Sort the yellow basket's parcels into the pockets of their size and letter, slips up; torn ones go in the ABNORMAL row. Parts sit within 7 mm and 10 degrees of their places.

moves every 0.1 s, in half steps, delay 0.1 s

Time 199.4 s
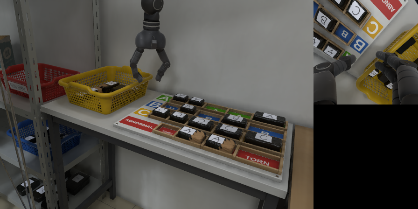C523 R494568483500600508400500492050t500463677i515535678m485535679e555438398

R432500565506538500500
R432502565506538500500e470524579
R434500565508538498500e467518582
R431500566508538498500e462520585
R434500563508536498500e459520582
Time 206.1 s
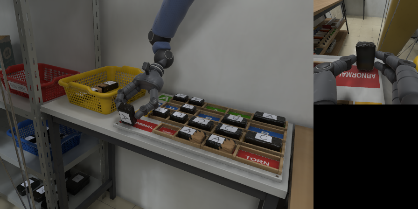C523 R482586436459552425412500548045t500465676i515532678m485533678e537448441

hold
Rt500502500i500497499
R497498499500502500500m500498500
R500500500
R500504500i500498499
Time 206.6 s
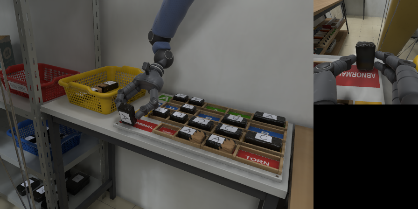C523 R482586436459552425412500548045t500465677i515532678m485533678e537448441

R497506499
R497496499
Rm500499500
hold
hold
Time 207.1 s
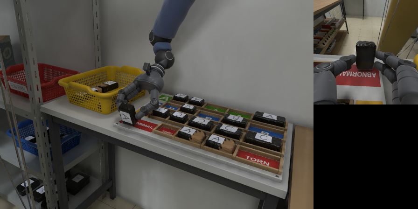C523 R483586437458552425413500549045t500465677i515532677m485533678e537449441

hold
hold
R499500503
R500502508
R503504510
R504504511
